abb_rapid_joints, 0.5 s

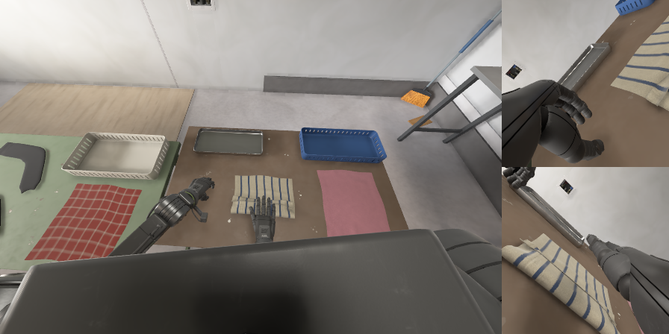R joints -38 12 -46 117 -79 -56 79, 249 -50 58, 40 -6 -91, 91 -13 40, 23, tips 48 87 62, 23 120 82, 4 125 90, -15 121 83, -33 101 74. L joints -12 39 -31 125 4 -48 28, 370 137 76, 16 -7 -99, -90 39 -17, 31, tips 13 -17 104, 17 -61 105, 3 -61 105, -11 -61 102, -23 -63 92. Torso joints 839. Base. Head -5 60. Camera 117 -5 692, 50 -4 -87, -8 -100 0
T_ROB_R: MoveAbsJ [-37.7,12.0,-45.9,117.3,-78.7,-55.8,78.5], vmax, fine, tool0;
T_ROB_R: g_MoveTo 22.9;
T_ROB_R: Set_thumb [47.8,87.2,62.0];
T_ROB_R: Set_index [22.5,119.9,82.1];
T_ROB_R: Set_middle [3.6,125.4,89.6];
T_ROB_R: Set_ring [-15.1,121.0,83.2];
T_ROB_R: Set_little [-32.7,101.1,73.9];
T_ROB_L: MoveAbsJ [-12.3,39.3,-31.4,125.5,4.3,-48.5,28.3], vmax, fine, tool0;
T_ROB_L: g_MoveTo 30.7;
T_ROB_L: Set_thumb [12.8,-17.5,104.2];
T_ROB_L: Set_index [17.2,-60.9,105.1];
T_ROB_L: Set_middle [3.2,-60.6,105.2];
T_ROB_L: Set_ring [-10.7,-60.8,102.1];
T_ROB_L: Set_little [-23.0,-62.9,91.8];
Set_torso [838.9];
Set_base [0.0,0.0,0.0];
Set_head [-4.8,60.2];

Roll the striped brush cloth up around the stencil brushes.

T_ROB_R: MoveAbsJ [-36.1,11.7,-46.1,106.0,-84.7,-55.0,90.8], vmax, fine, tool0;
T_ROB_R: g_MoveTo 23.6;
T_ROB_R: Set_thumb [46.5,87.3,62.2];
T_ROB_R: Set_index [22.7,120.3,81.6];
T_ROB_R: Set_middle [3.6,129.1,85.1];
T_ROB_R: Set_ring [-14.8,122.1,81.4];
T_ROB_R: Set_little [-33.2,103.4,71.6];
T_ROB_L: g_MoveTo 30.8;
T_ROB_L: Set_thumb [12.6,-16.7,104.6];
T_ROB_L: Set_index [17.7,-61.2,105.7];
T_ROB_L: Set_middle [3.1,-60.7,105.2];
T_ROB_L: Set_ring [-10.7,-60.8,102.0];
T_ROB_L: Set_little [-22.9,-62.5,91.7];
Set_base [-0.1,-0.1,0.0];
